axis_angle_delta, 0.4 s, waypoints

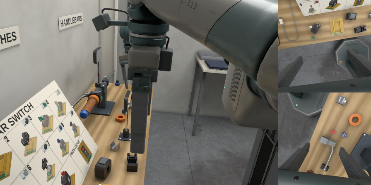R 500 -253 144, -17 -7 -98, 94 28 -18, 86. L 417 413 311, 0 -1 -100, 0 -100 1, 128. Base. Camera 392 818 553, 8 -92 -39, -99 -11 6

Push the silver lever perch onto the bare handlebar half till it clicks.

right position: 0.9 -0.4 -6.5; rotation: -0.23 0.04 -0.97 16.8
left position: 0.1 2.4 -1.6; rotation: 0.96 -0.27 0.08 0.5
base: 0.0 0.0 0.0
